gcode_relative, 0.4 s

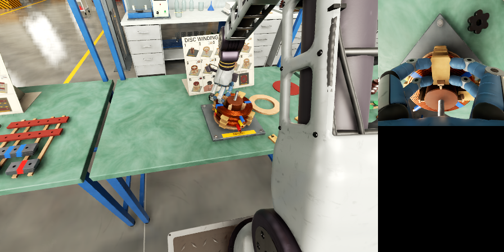R 847 -68 947, 0 0 -100, 71 -70 0, 29, tips 19 -23 129, 18 22 130, -18 22 130, -18 -23 130. Base. Camera 294 176 1374, 68 -12 -72, -17 -99 0

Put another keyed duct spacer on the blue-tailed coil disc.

G91 G1 X0.0 Y0.0 Z1.7 A0.0 B0.0 C0.0 S37.2
M100 (thumb) 0.0 -6.2 0.7
M100 (index) 0.0 6.2 -0.5
M100 (middle) 0.0 6.2 -0.4
M100 (ring) 0.0 -5.8 -0.4
